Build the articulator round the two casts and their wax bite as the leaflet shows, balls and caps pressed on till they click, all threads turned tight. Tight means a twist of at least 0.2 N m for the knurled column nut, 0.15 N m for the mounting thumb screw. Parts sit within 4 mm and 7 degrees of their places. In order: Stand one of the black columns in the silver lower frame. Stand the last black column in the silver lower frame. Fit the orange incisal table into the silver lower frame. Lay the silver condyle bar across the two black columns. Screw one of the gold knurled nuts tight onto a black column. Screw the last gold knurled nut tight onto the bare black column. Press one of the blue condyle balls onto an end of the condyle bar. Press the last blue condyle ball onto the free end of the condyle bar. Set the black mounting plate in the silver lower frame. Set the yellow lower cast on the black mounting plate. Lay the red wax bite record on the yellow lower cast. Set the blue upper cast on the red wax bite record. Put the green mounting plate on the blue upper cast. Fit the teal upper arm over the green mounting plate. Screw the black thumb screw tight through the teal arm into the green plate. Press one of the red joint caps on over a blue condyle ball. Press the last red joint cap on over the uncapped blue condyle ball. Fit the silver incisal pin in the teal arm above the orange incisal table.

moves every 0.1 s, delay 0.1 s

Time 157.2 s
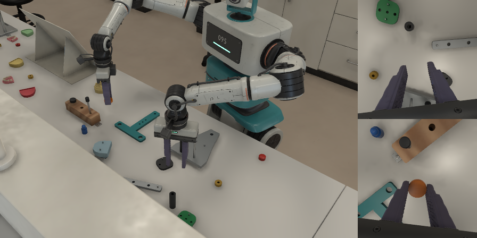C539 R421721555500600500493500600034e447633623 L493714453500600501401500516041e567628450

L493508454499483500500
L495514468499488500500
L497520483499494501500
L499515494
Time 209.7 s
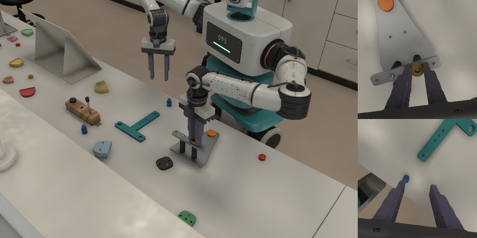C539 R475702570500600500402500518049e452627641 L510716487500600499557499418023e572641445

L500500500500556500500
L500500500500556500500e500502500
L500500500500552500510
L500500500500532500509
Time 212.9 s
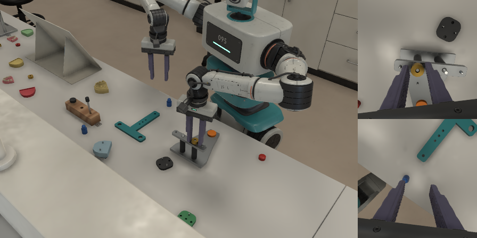C539 R475702570500600500402500518049e452627641 L510716487500600501410500543032e573634447

hold
hold
L500500500500504500500
L500500500500523500500e500499500
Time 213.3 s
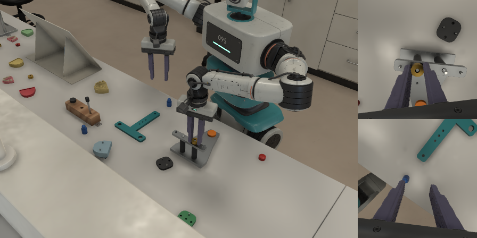C539 R475702570500600500402500518049e452627641 L510716487500600501409500542023e573634447

L500500500500544500500
L500500500500553500500
L500500500500555500500e500503499
L500500500500555500500
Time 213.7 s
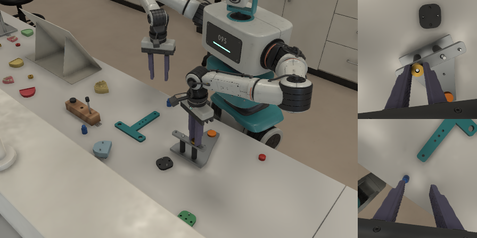C539 R475702570500600500402500518049e452627641 L510716487500600501455500589023e572636446

L500500500500555500500
L500500500500555500500e498504500
L500500500500554500500
L500500500500554500500e499502500
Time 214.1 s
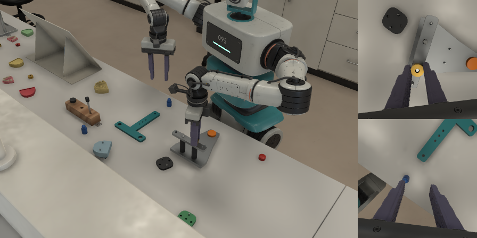C539 R475702570500600500402500518049e452627641 L510716487501600500527500596023e572637446

L500500500500555500500
L500500501500555500500
L500500501501553500500e499503500
L500500501501543500500
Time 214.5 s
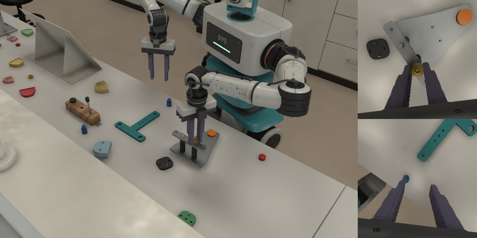C539 R475702570500600500402500518049e452627641 L510716487501600499593500536023e572639446

L500500500500531500500
L500500500500517500500
hold
hold
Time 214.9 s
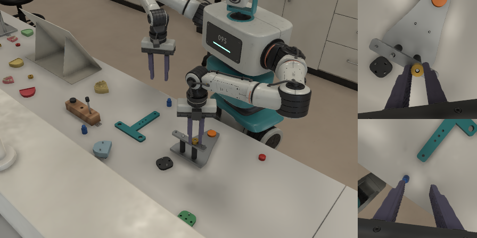C539 R475702570500600500402500518049e452627641 L510716487500600499600500497023e572640446

L500500501500510500500
L500500501500521500500
L500500501500525500500e500499500
L500500500500525500500
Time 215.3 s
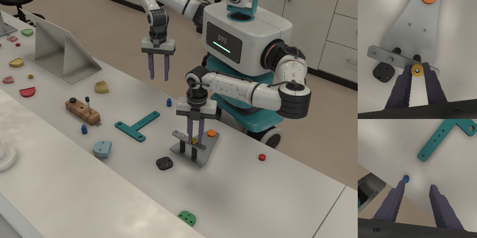C539 R475702570500600500402500518049e452627641 L510716487500600499597500477023e572640446

L500500500500525500500
L500500500500525500500
L500500500500522500500
L500500500500519500500
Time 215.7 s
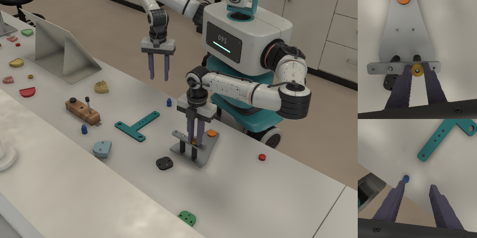C539 R475702570500600500402500518049e452627641 L510716487500600499582500442023e572641445

L500500500500518500500e501498500
L500500500500518500500
L500500500500519500500
L500500500500518500500
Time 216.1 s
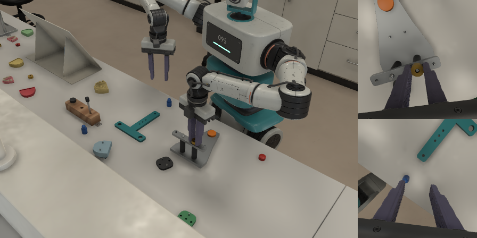C539 R475702570500600500402500518049e452627641 L510716487500600499563500422023e572641446

L500500500500511500500
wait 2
L500500500500501500510
L500500500500501500509
hold
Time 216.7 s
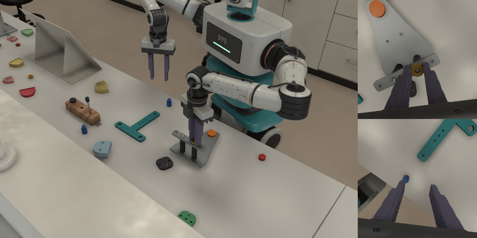C539 R475702570500600500402500518049e452627641 L510716487500600499553500415023e572641445

hold
hold
hold
L501498500
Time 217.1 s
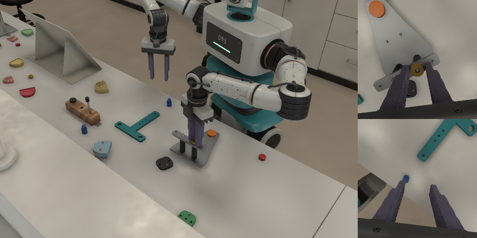C539 R475702570500600500402500518049e452627641 L510716487500600499552500415032e572641445

L502486498
L504473494
L512473482
L520479470501500499500e534496496
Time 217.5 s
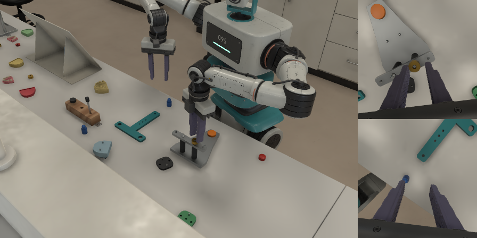C539 R475702570500600500402500518049e452627641 L511708484499600499552500414032e575639445

L521486469e533499497
L517491476e527501498
L509496487
hold
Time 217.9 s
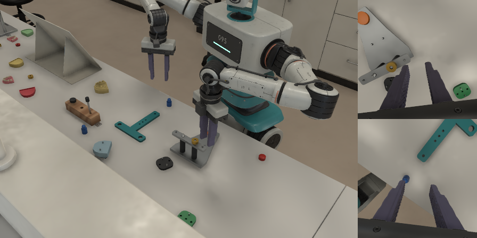C539 R475702570500600500402500518049e452627641 L520703473500600500552500414032e589639444

hold
hold
B499500499
B495500493
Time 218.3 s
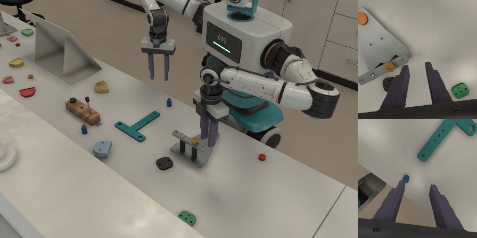C539 R475702570500600500402500518049e452627641 L520703472500600500552500414032e589639444

B487500480
B478501466
R501499502 B469501454
L500499501 B462502444
